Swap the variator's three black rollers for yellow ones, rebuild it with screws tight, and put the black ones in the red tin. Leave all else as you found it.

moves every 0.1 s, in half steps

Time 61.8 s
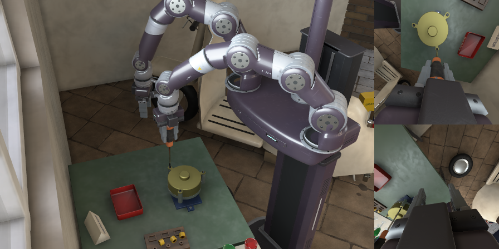C539 R460762590500600500512500599060e496644586 L487750535500600500405500470030e542654519

L504496498499614501500
L504498498499616501500
L504498498500616500500
L504498498500614500500
L504498498500616500500
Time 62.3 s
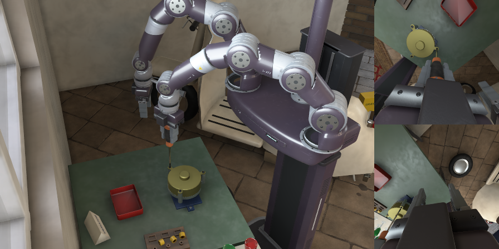C539 R460762590500600500512500599060e496644586 L487750535500600499430500572030e542654519

L503498497500616500500
L503498497501616501500
L503498497500616503500
L503498497499616501500
L501498499499616501500
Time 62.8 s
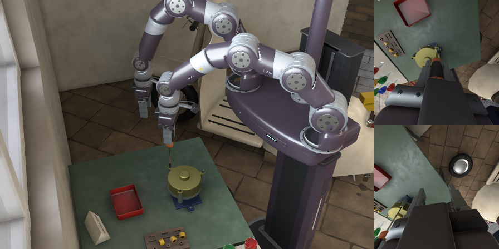C539 R460762590500600500512500599060e496644586 L487750534500600500534500594030e542654519

L501498499499616501500
L501498499500616500500
L503498500500614500500
L503498500500616503500
L500496500500616503500
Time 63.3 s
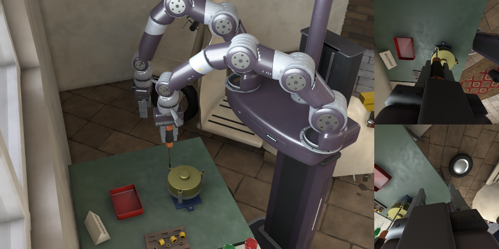C539 R460762590500600500512500599060e496644586 L486750534500600501599500511030e542654518

L500496500499616501500
L503498500499608501500
L503498500500566500500
L503498500500522500500
hold
